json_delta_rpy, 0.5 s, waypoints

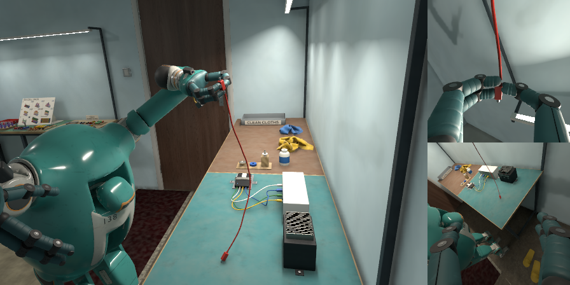R 331 -333 368, 29 73 -61, 73 -59 -35, 126, tips 0 -75 146, 12 74 147, -12 74 147. L 518 50 537, 92 -37 -10, 37 83 41, 3, tips 0 12 129, 12 -5 129, -12 -11 130. Base. Camera 765 -618 631, -38 87 -31, 93 37 -7

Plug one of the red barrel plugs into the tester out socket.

{"right": {"position": {"x": 0.3, "y": 0.1, "z": -0.1}}, "left": {"position": {"x": -12.8, "y": -28.7, "z": 19.9}, "rotation": {"roll": -5.5, "pitch": -4.3, "yaw": -2.6}, "grip": 0.00, "thumb": {"thumb_x": 0.0, "thumb_y": -16.7, "thumb_z": -12.0}, "index": {"index_x": 0.0, "index_y": 11.5, "index_z": -7.7}, "middle": {"middle_x": 0.0, "middle_y": 16.6, "middle_z": -9.5}}}
